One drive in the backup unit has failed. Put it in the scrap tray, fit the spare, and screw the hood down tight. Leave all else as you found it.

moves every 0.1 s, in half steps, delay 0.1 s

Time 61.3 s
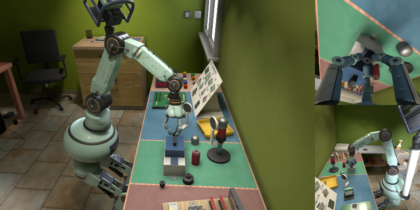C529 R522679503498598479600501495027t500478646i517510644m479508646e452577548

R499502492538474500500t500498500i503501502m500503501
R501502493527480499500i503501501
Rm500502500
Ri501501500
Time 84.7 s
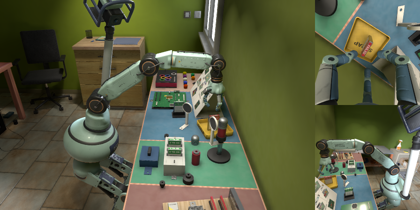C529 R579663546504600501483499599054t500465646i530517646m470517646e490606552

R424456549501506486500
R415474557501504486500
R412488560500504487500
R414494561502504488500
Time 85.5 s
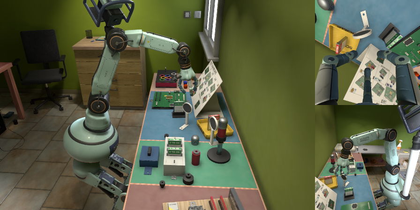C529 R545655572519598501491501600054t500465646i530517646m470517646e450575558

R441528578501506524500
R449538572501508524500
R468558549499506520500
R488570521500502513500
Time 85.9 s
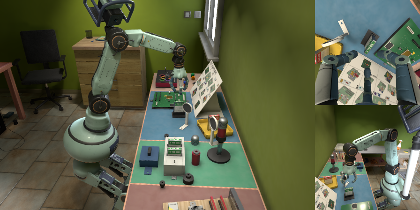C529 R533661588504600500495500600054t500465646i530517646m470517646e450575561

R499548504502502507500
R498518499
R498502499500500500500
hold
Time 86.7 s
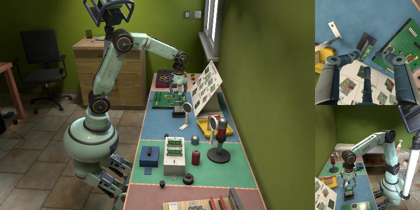C529 R533673589499600500497500600040t500472646i524514647m476514646e456578563

R503542500t500512500i490494500m510494500
R498528499t500512500i490494500m510494500
R500512500t500502499i496498498m504498498
Rt500512492i484489488m516490489
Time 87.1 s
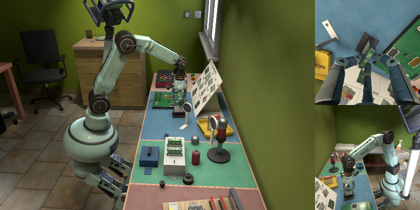C529 R534680589499600500497500600019t500483648i514510648m485510648e459579564

Rt500524484i472481476m528482476
R500504500t500529480i468479470m532480471
Ri473479475m526480476
Rt500529481i477478478m521479480
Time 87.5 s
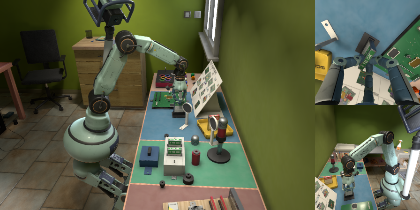C529 R534681589499600500497500600008t500485644i506509642m494509642e460580564

Rt500528482
Rm520478479
hold
Ri478477478m520477480
R500500500
R500492500
R500480500t500529481i479476478m519477480
R500450500
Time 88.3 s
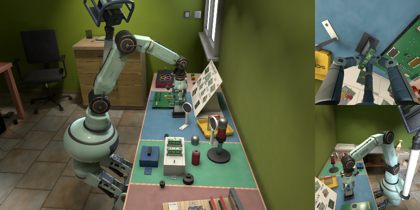C529 R534680589499600500497500600008t500484645i506508643m494508642e460580564

R500422500500502500500i480476478m518477481
R500402500500508497500
R500392500499514494500
R497388500502528488500t500529480i481476478m516476481
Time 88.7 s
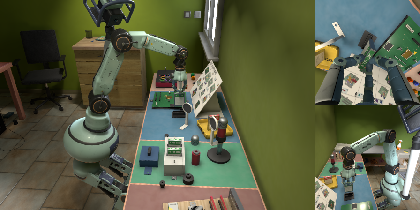C529 R534662589501600500501500600008t500484645i506508643m494508642e454577562

R497392497503544484500
R498396483505552481500
R502408463507554479500t500530480i482476479m515476482
R506436433509558476500
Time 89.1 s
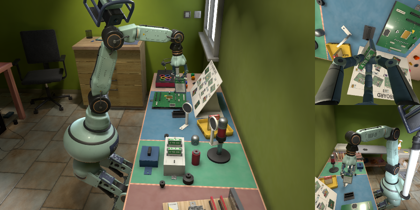C529 R534639587514599500533495594008t500484645i506508643m494508642e444573559

R508468408513560475500i483475480m514476483
R507492394515556476500
R505502390514552480500
R499508391516556484500
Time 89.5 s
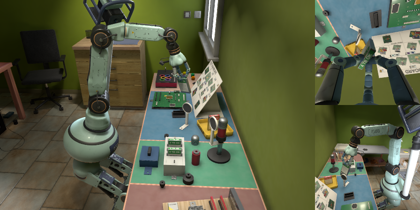C529 R536633567531595500567478571008t500484645i506507643m494507643e431570555

R495510390519564490500t500531479i484475481m513475484
R489510390521578494500
R487510393524588496500
R481514394524592496500i485474481m511475484
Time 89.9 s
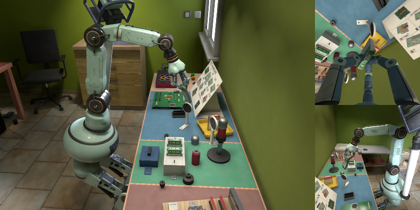C529 R535635543537593496590465524008t500483645i507507643m494507643e425569556

R479516393524592496500
R478514397524590493500i486474481
R478516394524592493500
R477516393524582502500t500532478i487474482m510475485
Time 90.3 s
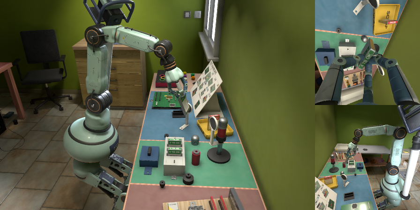C529 R530638520535593489581463455008t500483645i507507643m494507643e426569559

R478518394527572512500
R479520393527568517500
R479522393526570522500
R482524399524574525500
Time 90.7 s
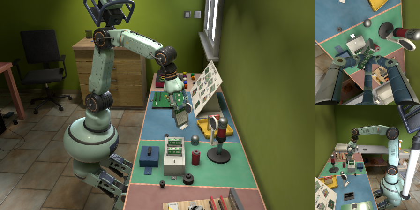C529 R525642497521597492546483413008t500483645i507507643m494507643e438571553

R482528408521578525500
R488542433513564521500
R492554460507544516500
R496538483502522507500
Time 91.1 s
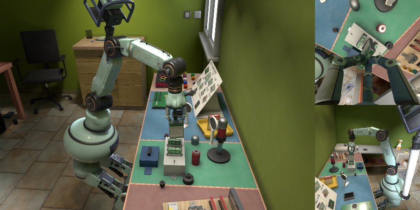C529 R520650479502600500499500400008t500483645i507507643m494507643e453579539

R498514496500508503500
hold
R500498500
R500502500
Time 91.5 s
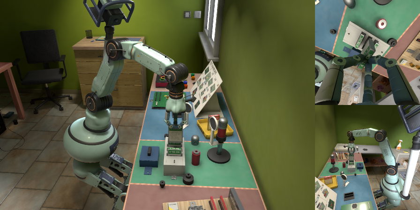C529 R520653478499600501492501400008t500483645i507507643m494507643e456581536

R496518499498498499500
R494536498
R494542498t500533477
R498542499
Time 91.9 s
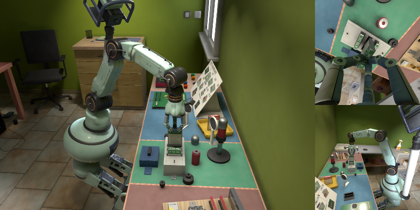C529 R519659478500600500493500400008t500483645i507507643m494507643e456581536

R500532500
R500522500
R500516500
R500512500
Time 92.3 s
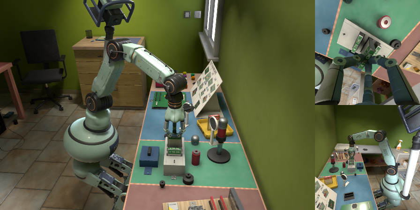C529 R519665478500600500493500400008t500483645i507507643m493507643e456581535

R500508500
Rt500533476i487475483m509475486
hold
R500502500
R500504500
R502520501500500503500
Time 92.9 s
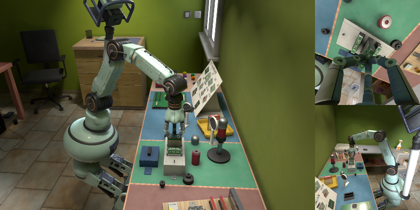C529 R519666478500600500493500400008t500483645i507507643m493507643e457582535

R502538501
R503550500
R502554501
R500552500
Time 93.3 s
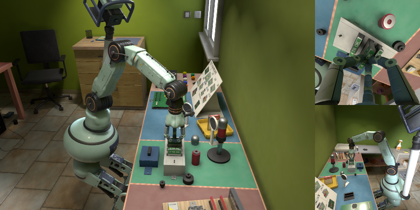C529 R519673478499600500493500400008t500483645i507507643m493506643e458583534

R500546500
R500536500
R499528502
R500524500
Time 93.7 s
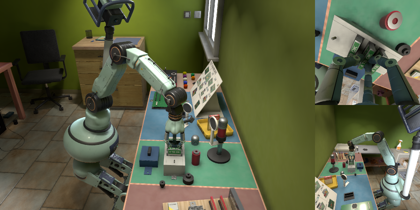C529 R519680478499600500493500400008t500483645i507507643m493506643e460584532

R500526500t500530482i473482474m526482475
hold
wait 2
R501516498t500522488i480485482m519485483
R500506497t500508496i492494495m507494495
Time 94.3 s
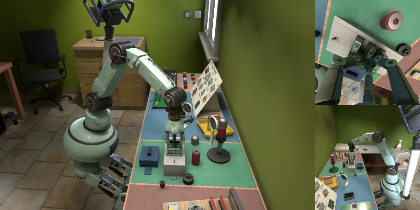C529 R519681478499600500493500400007t500484644i506508642m495508642e460584532

R500502497t500499500i501500500m499500500
R501496498499498502500t500497500i502501500m498501500
R500472500499492502500t500496500i504502500m496502500
R494448501500480500500t500488501i516507502m484507502
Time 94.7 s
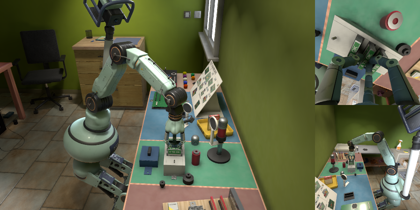C529 R519680478499600501493500400012t500481645i507509643m493509643e460584532

R472446503501448498500t500488502i517506503m483506504
R447460508501416498500t500494501
R419480511500400500500t500499501
R405498512500396500500i503500501
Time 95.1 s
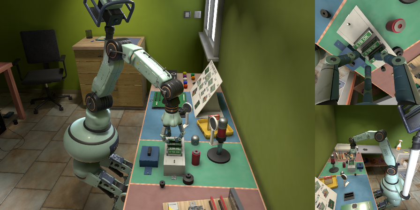C529 R514670479499600501530501405041t500469646i523515645m477514646e454580536

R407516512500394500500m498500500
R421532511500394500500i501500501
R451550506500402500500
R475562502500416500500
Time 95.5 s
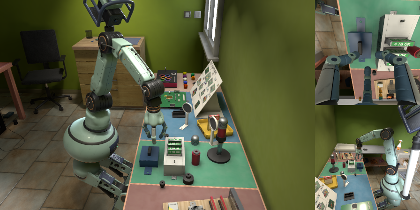C529 R495673481500600500588500453044t500470647i526515646m475515646e445574544

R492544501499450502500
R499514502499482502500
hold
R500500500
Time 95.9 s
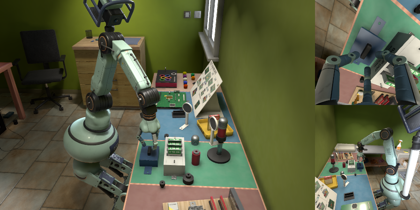C529 R491681482500600500600500492044t500470647i526515647m474515646e445575542

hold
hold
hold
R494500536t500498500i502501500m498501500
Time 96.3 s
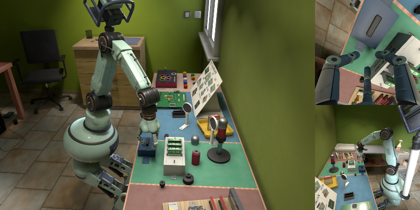C529 R491681482500600500600500492044t500470647i526515647m474515646e446575542

R486500571500502500500
R484498580
R486498564502502501500
R492500538
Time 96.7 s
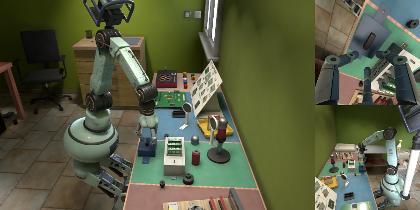C529 R489681493500600500600500491048t500468647i528516647m473516646e440572550

hold
hold
hold
hold
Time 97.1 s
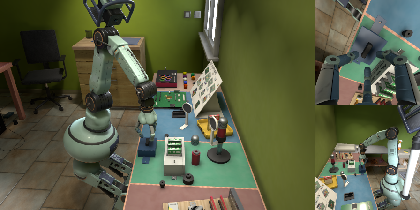C529 R488681498500600500600501491048t500468647i528516647m472516646e438571552

R499528504t500506500i494497500m505497500
R497552510t500512500i489494500m510494500
R498548509t500512500i489494500m510494500
R500528503t500512500i489493500m510494500
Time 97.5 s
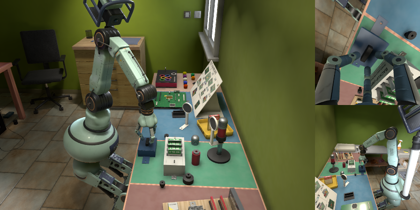C529 R488687499499600501600501491038t500474647i523513647m476513646e440572550

Rt500511500i490494499m510494500
Rt500499500i499499499m504498500
R500502500m506496499
Rt500509496i492494496m507495496
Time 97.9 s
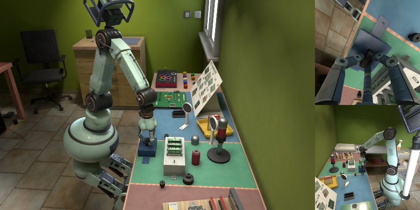C529 R488690500499600501600501491020t500482648i515510648m485510648e441573549

Rt500519493i481489491m516490491
Rt500525488i474484484m523485484
Rt500525487i475483482m524483482
Rt500524486i480482483m520482483
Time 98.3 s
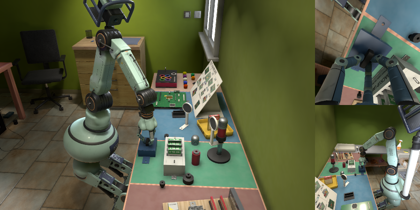C529 R488691500499600501600501491012t500484647i509509646m490509646e442573549

R500492500t500524487i483481485m517482485
R500480500
R500456500
R500434500i484480485m516481485
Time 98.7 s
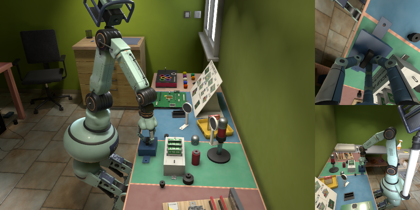C529 R488689500499600501600501491010t500484647i507509645m492509645e441572550

R500418500
R501412498500498500500
R507410495t500525486i486480486m515481486
R516414490
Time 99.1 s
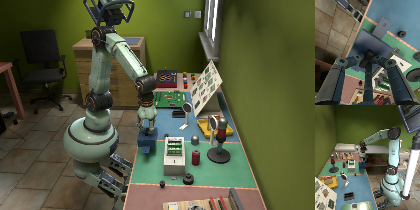C529 R488672500500600500600500491010t500483647i507508645m492508645e434570556

R539436478
R560460464i487480486m514481486
R574482454
R575494453t500526485i487479487m513481487
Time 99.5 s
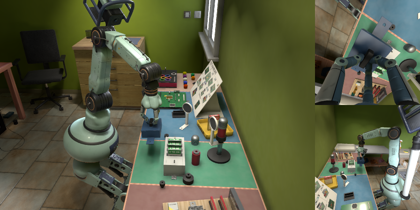C529 R495658495499600500600501492010t500483647i507508645m492508645e436571554

R576498454
R578500455
R575512456i489479487m512480487
R563526461
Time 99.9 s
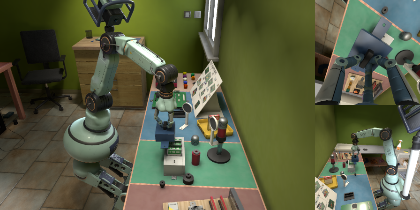C529 R512657485499600501600501492010t500483647i507508645m492508645e449576542

R537542476500498497500
R514552493i490478488m511480488
R501536498
hold
